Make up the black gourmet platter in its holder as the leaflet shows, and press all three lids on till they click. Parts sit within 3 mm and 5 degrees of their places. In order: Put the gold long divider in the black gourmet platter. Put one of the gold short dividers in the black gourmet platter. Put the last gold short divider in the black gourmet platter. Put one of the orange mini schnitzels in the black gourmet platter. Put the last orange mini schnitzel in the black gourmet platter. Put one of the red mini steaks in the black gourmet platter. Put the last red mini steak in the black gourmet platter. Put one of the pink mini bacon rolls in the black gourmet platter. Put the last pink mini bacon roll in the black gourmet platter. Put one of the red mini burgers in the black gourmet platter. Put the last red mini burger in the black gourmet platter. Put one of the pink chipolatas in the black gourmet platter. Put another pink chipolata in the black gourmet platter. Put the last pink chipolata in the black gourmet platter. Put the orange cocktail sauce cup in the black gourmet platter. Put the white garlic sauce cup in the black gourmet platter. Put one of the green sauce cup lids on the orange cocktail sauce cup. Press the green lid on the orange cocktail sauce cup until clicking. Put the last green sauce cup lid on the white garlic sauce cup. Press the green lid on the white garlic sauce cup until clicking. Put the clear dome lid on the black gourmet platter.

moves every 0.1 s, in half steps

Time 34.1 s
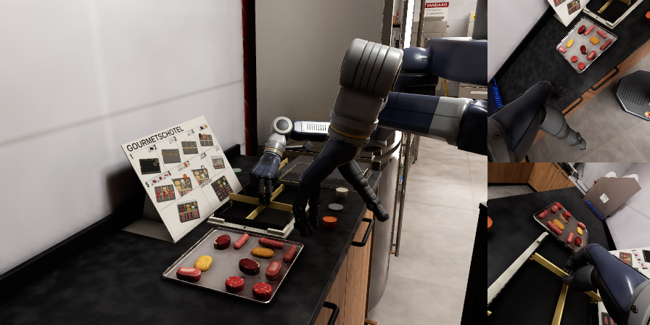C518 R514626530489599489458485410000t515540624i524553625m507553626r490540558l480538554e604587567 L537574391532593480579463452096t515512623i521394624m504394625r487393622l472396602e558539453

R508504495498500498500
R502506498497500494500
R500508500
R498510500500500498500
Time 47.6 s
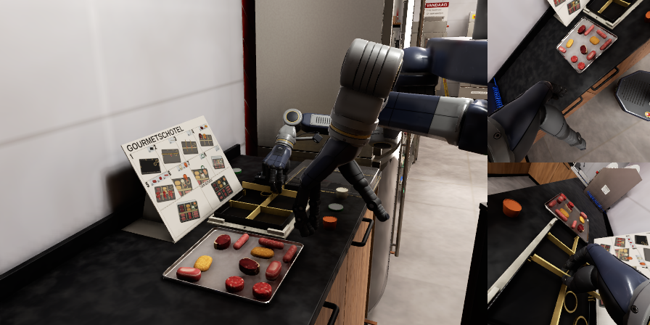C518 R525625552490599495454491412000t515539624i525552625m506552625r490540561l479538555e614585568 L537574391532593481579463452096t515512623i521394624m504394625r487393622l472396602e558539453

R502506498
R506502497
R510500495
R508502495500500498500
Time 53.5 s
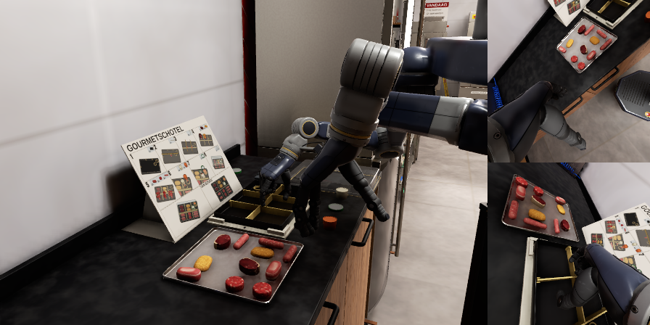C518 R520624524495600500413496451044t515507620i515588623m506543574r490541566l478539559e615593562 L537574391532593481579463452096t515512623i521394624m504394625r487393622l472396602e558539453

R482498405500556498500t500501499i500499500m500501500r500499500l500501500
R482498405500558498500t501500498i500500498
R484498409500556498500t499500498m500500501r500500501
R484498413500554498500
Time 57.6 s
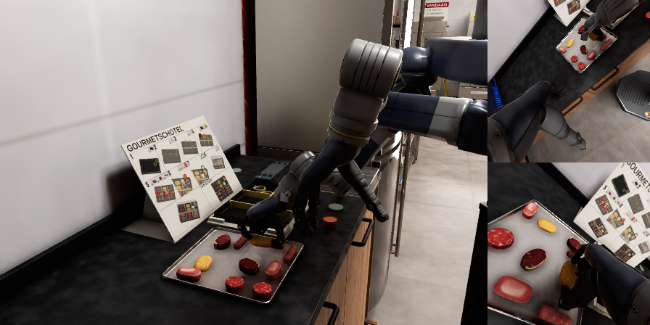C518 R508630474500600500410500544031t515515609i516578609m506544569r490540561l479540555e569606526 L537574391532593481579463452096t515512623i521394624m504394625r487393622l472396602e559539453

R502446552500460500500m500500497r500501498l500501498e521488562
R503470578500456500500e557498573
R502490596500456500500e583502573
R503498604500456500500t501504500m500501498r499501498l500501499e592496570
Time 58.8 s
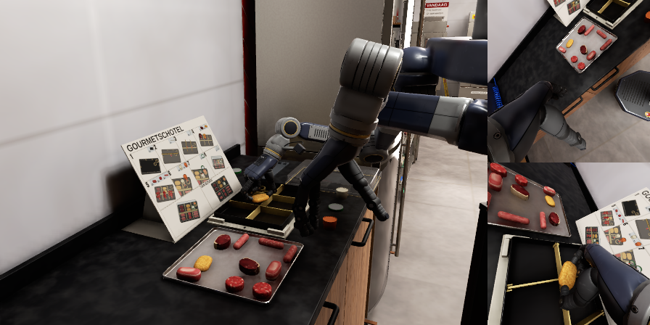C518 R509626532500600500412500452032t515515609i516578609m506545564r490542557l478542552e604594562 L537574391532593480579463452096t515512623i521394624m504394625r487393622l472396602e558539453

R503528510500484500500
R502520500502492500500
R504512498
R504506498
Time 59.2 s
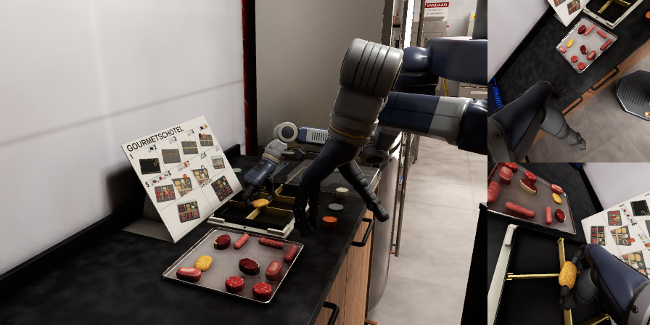C518 R509630533500600500417500445032t515515609i516578609m506545564r490542557l478542552e604595561 L537574391532593481579463452096t515512623i521394624m504394625r487393622l472396602e558539453

R502504498
hold
hold
hold
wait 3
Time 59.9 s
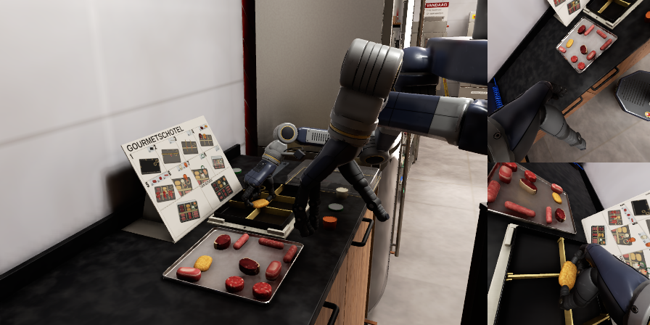C518 R509631533500600500417500445032t515515609i516578609m506545564r490542557l478542552e604595561 L537574391532593480579463452096t515512623i521394624m504394625r487393622l472396602e558539453

Rt500502500i500499500
Rt500501500i500499500
Rt500498502i500501502
Rt499497504i499503505
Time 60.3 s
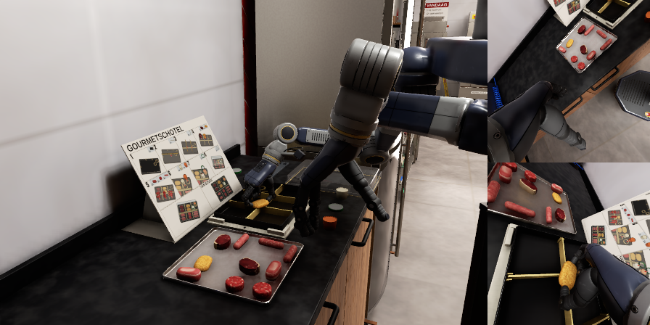C518 R509631533500600500417500445033t515514609i516579609m506545564r490542557l478542552e604595561 L537574391532593480579463452096t515512623i521394624m504394625r487393622l472396602e558539453

Rt499498504
Ri500501503
R502496500t499500502
R504490500
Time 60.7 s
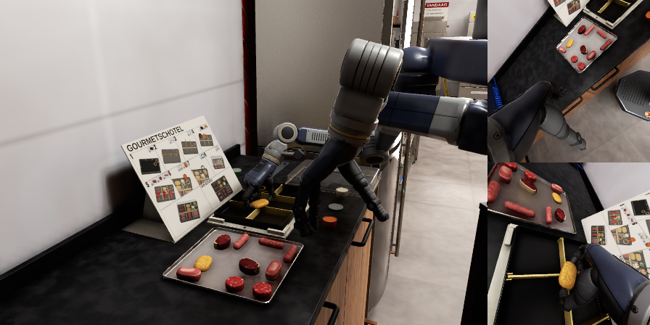C518 R509631533500600500417500445038t514511614i515582614m506545564r490542557l478542552e604595561 L537574391532593480579463452096t515512623i521394624m504394625r487393622l472396602e558539453

R504486498
R502486498t501501500
R502488498i500501500m500499504r500500502l500500502
Rt501500499m500500506r500500504l500500503
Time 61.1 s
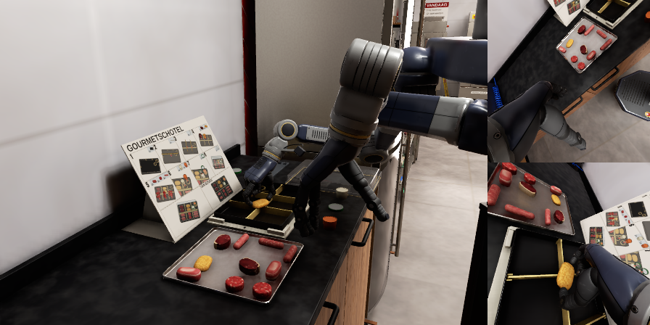C518 R509628533500600500416500445036t514512614i515581614m506544565r490542558l478542553e604594561 L537574391532593480579463452096t515512623i521394624m504394625r487393622l472396602e558539453

Rt501499499m500500506r500499503l501498505
Ri500501500m500500505r500500502l500499503
Rm500499504r500500502
Rt500499501i499502502
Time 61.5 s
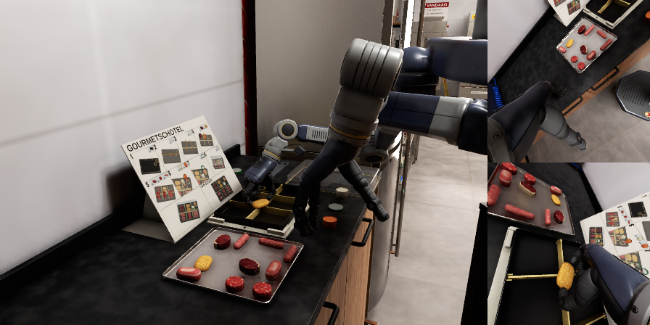C518 R509628533500600500416500445037t515511613i515583614m506543573r490541562l478540557e604594561 L537574391532593481579463452096t515512623i521394624m504394625r487393622l472396602e558539453

Rt501495505i499506506m500500501
Rt501488510i499514510r500500501l501500501
Rt500482509i501518507m500500501r500500502
Rt500483504i501514502r500499503l501499502
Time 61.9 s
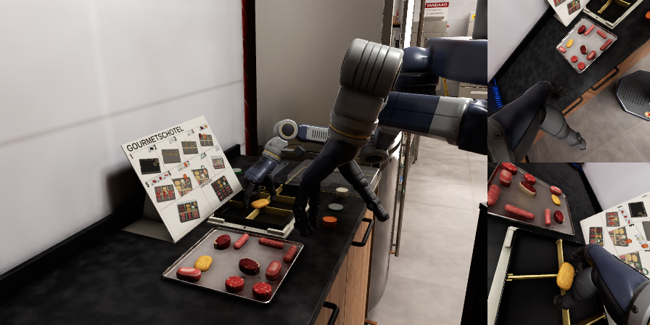C518 R509628533500600500416500445063t516495624i515601624m506543574r490541564l478540558e604594561 L537574391532593481579463452096t515512623i521394624m504394625r487393622l472396602e558539453

Rt500491500r500500502
Rt499496499r500500501
R502498498i500501500r500500501
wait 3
R502500498498498502500t500502501i500494502
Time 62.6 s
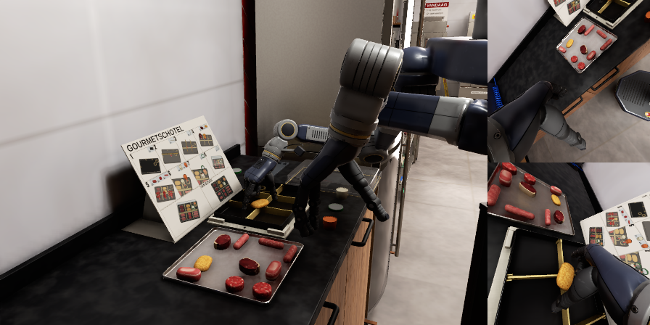C518 R509628533500600500417500445072t515488623i515606624m506543575r490540566l479539559e604594561 L537574391532593480579463452096t515512623i521394624m504394625r487393622l472396602e558539453

R504500498496496504500t500510502i500484502
Rt500512501
Rt500513501i500495500
Ri500498499
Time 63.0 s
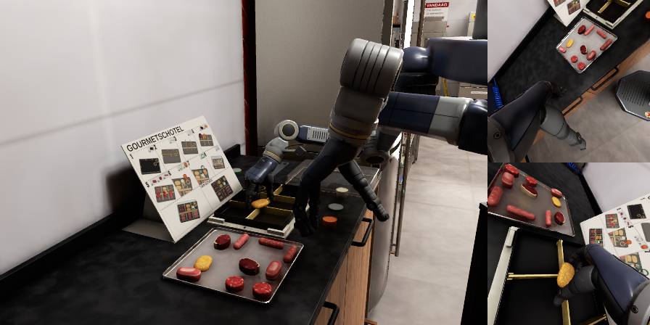C518 R509628533498600499418498444053t515500626i515591626m506543575r490540566l479539559e605595561 L537574391532593480579463452096t515512623i521394624m504394625r487393622l472396602e558539453

hold
Rt500495499i500499500
Rt500501500i500492500m500500498r500500498l500500499
Rt500501499i500494500m500501500r501500500l500499500
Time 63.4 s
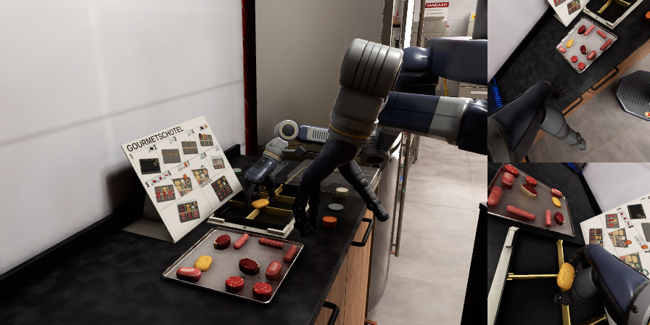C518 R509629533498600499417498444050t515501625i515588625m506543574r490540566l479539559e604595561 L537574391532593480579463452096t515512623i521394624m504394625r487393622l472396602e558539453

Rt500501499r500500501
Rt500501499i500495500m500500501r500500501l500500501
Rt500504500i500495500
Rt500505500i500495500
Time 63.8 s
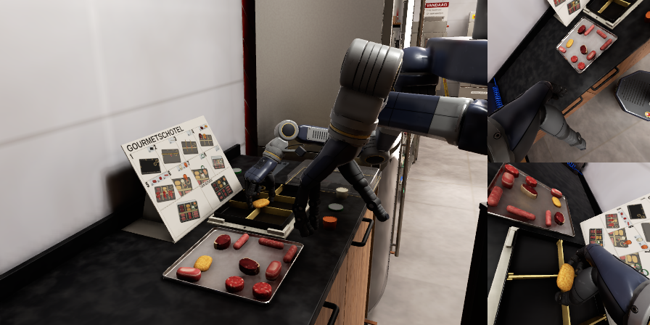C518 R509629533498600499417498444044t515504624i515581625m506544574r490540566l478539560e604595561 L537574391532593480579463452096t515512623i521394624m504394625r487393622l472396602e558539453

Rt500505500i500495500
Rt500505500i500495500
Rt500502500i500498500
Rt501506500i501494499m500500498r500500498l501500498
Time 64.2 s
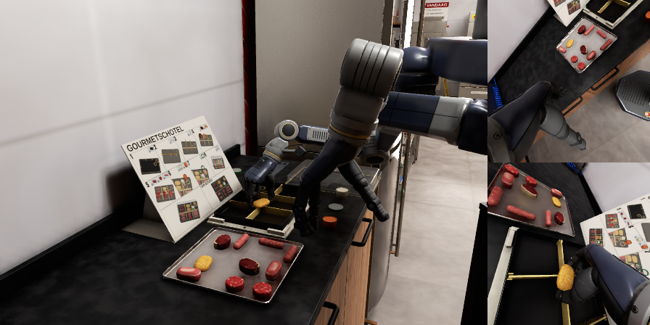C518 R509629533498600499417498444038t515508624i515578625m506543574r490540566l478539560e604595561 L537574391532593480579463452096t515512623i521394624m504394625r487393622l472396602e558539453

Rt501508500i501492499m500500497r500500497
R502490498500498500500m500500497r500500497l501501497
R502480500500494500500t500510500i501491499m500500497r500500497
R495478508500486500500m500500497r500500497l501500497
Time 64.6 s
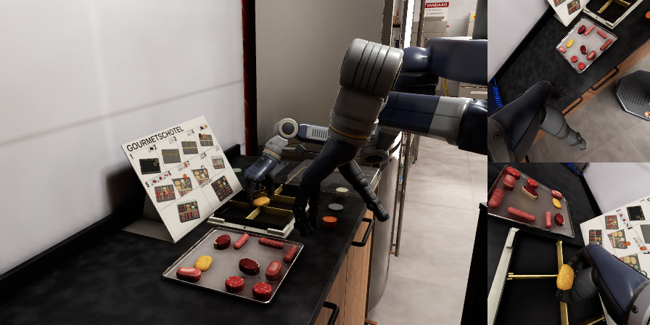C518 R509627533498600498419498442036t515509624i515576625m506544571r490540563l479540557e604594562 L537574391532593480579463452096t515512623i521394624m504394625r487393622l472396602e558539453

R486480523500478500500m500500497r500500497l500500498
R477486538500472500500m500500497r500500497l500500498e462464523
R470494551500468500500m500500497r500500497l500500498e452460522
R469498555500468502500
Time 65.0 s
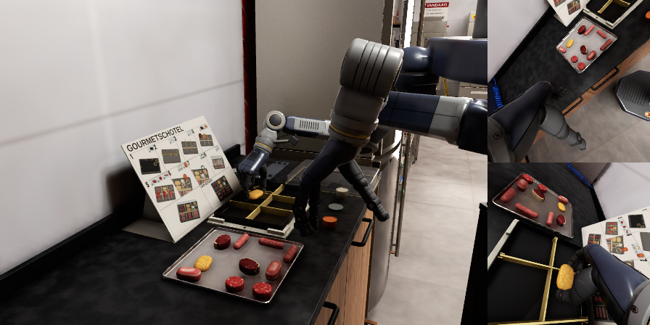C518 R504624542499600498432498426036t515510625i515576625m506544567r490540559l479540554e595587566 L537574391532593481579463452096t515512623i521394624m504394625r487393622l472396602e559539453

R468498551500468502500m500500497r500501498l500501498
R473500540500472502500
R482506530500476500500
R491510517502482500500m500501498r499501499l500501499
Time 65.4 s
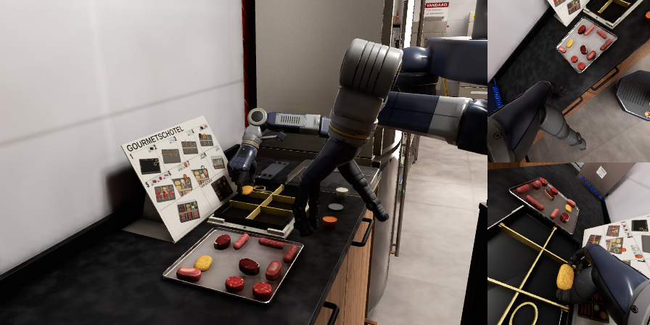C518 R498625551499600497448497415036t515510625i515576625m506544564r490541557l478541552e584581567 L537574391532593480579463452096t515512623i521394624m504394625r487393622l472396602e558539453

R499510506502488502500
R502508502
R502502498500498500500r500501499
hold
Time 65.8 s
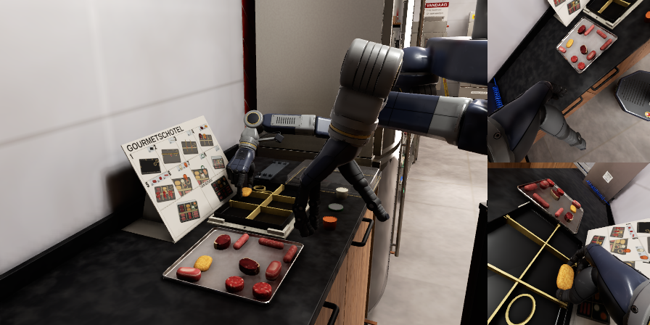C518 R497627552499600498455497411036t515510625i515576625m506545562r490542557l478542551e582580567 L537574391532593481579463452096t515512623i521394624m504394625r487393622l472396602e558539453

hold
hold
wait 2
R502500498500506500500
R502502496500510500500
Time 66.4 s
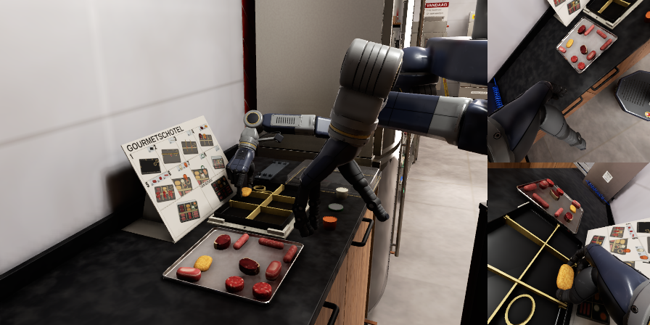C518 R497627552499600498454497411036t515510625i515576625m506545562r490542556l478542551e582581567 L537574391532593480579463452096t515512623i521394624m504394625r487393622l472396602e558539453

R501504494500512500500
R499506494502510500500
R499512494500506500500t502509500i500491499
R502518496
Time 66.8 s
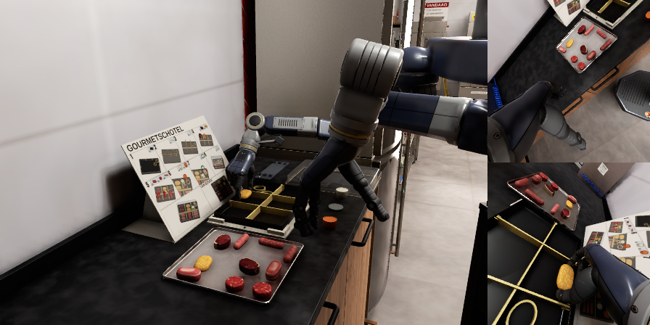C518 R497629551499600498448498415036t515510625i515576625m506545562r490542556l478542551e584583566 L537574391532593481579463452096t515512623i521394624m504394625r487393622l472396602e558539453

R502520498e500502498
R502516498
R504508500
hold
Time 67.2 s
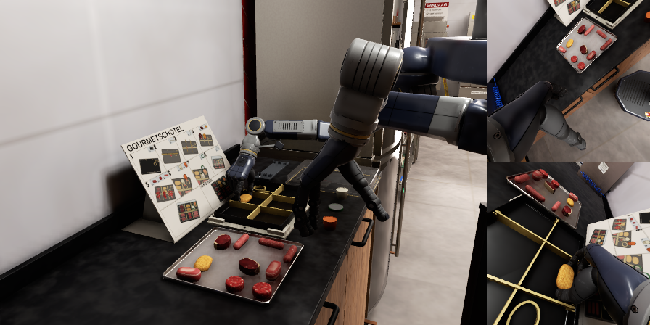C518 R497632551499600498447497415036t516510625i514576625m506545562r490542556l478542551e584583566 L537574391532593481579463452096t515512623i521394624m504394625r487393622l472396602e558539453

Rt499509499
hold
hold
Rt500504500i501495500
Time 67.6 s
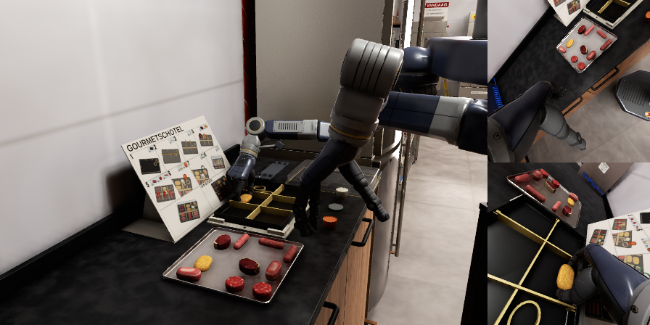C518 R497633551499600498447498415036t516510624i514576625m506545562r490542556l478542551e584583566 L537574391532593481579463452096t515512623i521394624m504394625r487393622l472396602e559539453

Rt500500501i500499500
Rt500498500i500501500
Rt500497500i500503500
Rt500497500
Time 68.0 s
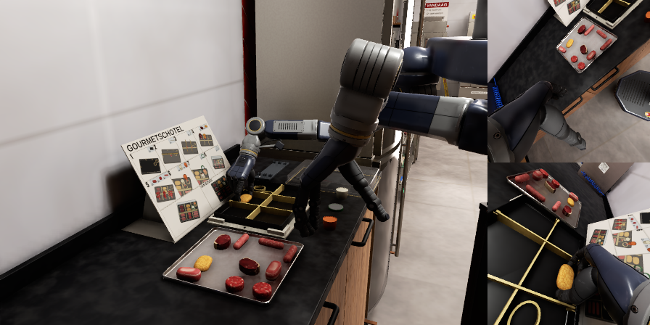C518 R497632551499600498447498415038t516508624i515578626m506545562r490542556l478542551e584583566 L537574391532593481579463452096t515512623i521394624m504394625r487393622l472396602e559539453

hold
R502502498t500497500i500503500
Rt500496500
Ri500504499
Rt500496500i499504499
Rt500496500i499505500
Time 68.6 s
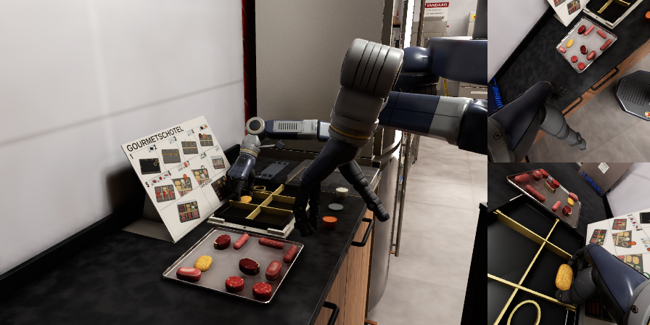C518 R497632552499600498447498415040t516507625i515578625m506545562r490542556l478542551e584583566 L537574391532593481579463452096t515512623i521394624m504394625r487393622l472396602e558539453

Rt500496500
R502496498i500505500
R502486496
R502472496i500505500
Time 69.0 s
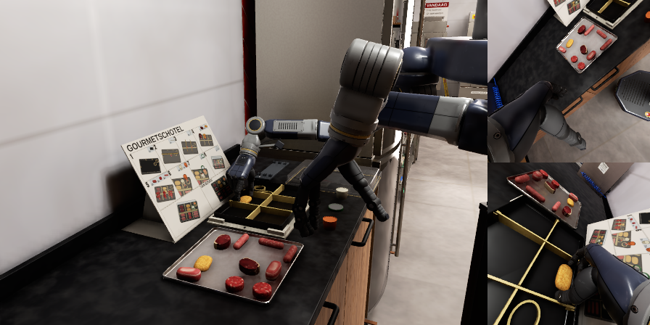C518 R497632552499600498447498415042t516506625i514580625m506545562r490542556l478542551e584583566 L537574391532593480579463452096t515512623i521394624m504394625r487393622l472396602e558539453

R502462498t500499500
R504462500t500503500i500502500m500499503r500499502l500499501
R504470498t499506500i501500500m500499506r500497503l500500503
R502482498m500498507r500499506l500499504
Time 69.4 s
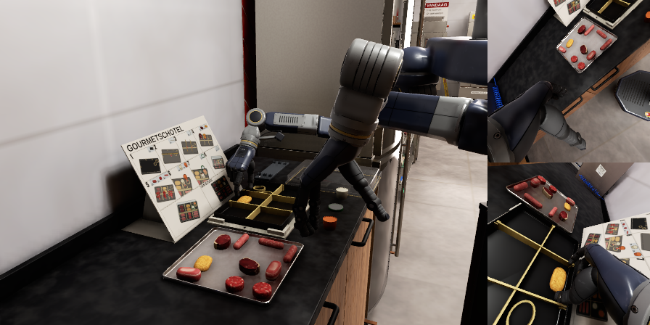C518 R497624551499600498447497415043t516506625i515585625m506544566r490541558l478541553e584581567 L537574391532593481579463452096t515512623i521394624m504394625r487393622l472396602e558539453

R502492498m500500506r500499504
Rm500500505r500500503l501498504
R502498498m500501504r500500502
Rr500500502l501499503
